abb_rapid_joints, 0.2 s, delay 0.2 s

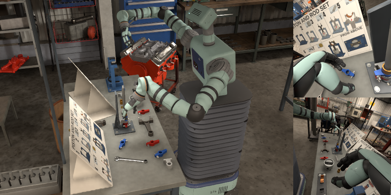R joints 118 94 -107 84 -54 97 111, 454 -338 337, -39 27 -88, 57 82 0, 25, tips 13 20 105, 20 58 105, 6 58 106. L joints 60 56 -38 105 85 -108 115, 569 219 162, -4 -26 -96, -89 -44 15, 44, tips 12 -11 104, 20 -67 105, 5 -68 105. Torso joints 216. Base. Camera 755 1500 1074, -18 -83 -53, -97 22 -2
T_ROB_R: MoveAbsJ [118.1,93.7,-106.7,84.1,-54.0,96.9,111.1], vmax, fine, tool0;
T_ROB_R: g_MoveTo 25.3;
T_ROB_R: Set_thumb [12.7,20.1,104.5];
T_ROB_R: Set_index [20.0,57.9,105.2];
T_ROB_R: Set_middle [5.6,58.1,105.8];
T_ROB_L: MoveAbsJ [59.8,56.1,-37.8,104.5,85.1,-108.0,114.7], vmax, fine, tool0;
T_ROB_L: g_MoveTo 44.1;
T_ROB_L: Set_thumb [12.2,-10.7,104.3];
T_ROB_L: Set_index [20.0,-67.4,105.4];
T_ROB_L: Set_middle [5.0,-67.5,105.1];
Set_torso [216.4];
Set_base [0.0,0.0,0.0];

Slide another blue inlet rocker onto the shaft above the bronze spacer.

T_ROB_R: MoveAbsJ [118.2,93.8,-106.7,84.1,-54.0,96.9,111.2], vmax, fine, tool0;
T_ROB_R: g_MoveTo 25.6;
T_ROB_R: Set_thumb [12.9,20.2,104.6];
T_ROB_R: Set_index [20.0,58.6,105.2];
T_ROB_L: MoveAbsJ [46.4,50.4,-12.1,88.2,104.5,-117.1,68.7], vmax, fine, tool0;
T_ROB_L: g_MoveTo 44.2;
T_ROB_L: Set_thumb [12.3,-10.5,104.3];
T_ROB_L: Set_index [19.9,-67.3,105.4];
